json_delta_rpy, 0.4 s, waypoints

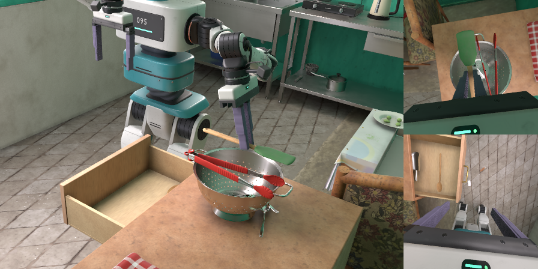R 367 64 1117, 0 0 -100, 0 -100 0, 128. L 465 625 1052, 0 28 -96, 100 0 0, 15. Camera 1371 1025 1597, -76 -45 -47, -54 84 7

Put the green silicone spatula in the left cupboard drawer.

{"left": {"position": {"x": 5.0, "y": -158.3, "z": 13.2}, "rotation": {"roll": -0.2, "pitch": 0.2, "yaw": -24.9}, "grip": 0.00}}
